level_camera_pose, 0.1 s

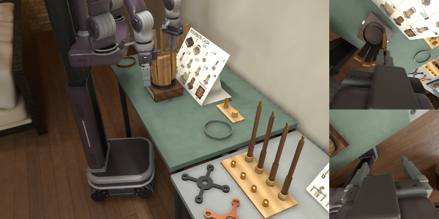R -92 575 986, 0 100 0, 4 0 -100, 94. L 19 614 1342, -1 100 2, 79 2 -61, 6. Base. Camera 1684, -2 60 80, 100 4 0
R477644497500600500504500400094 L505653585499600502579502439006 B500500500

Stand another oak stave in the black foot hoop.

L506654583499600501580501439000
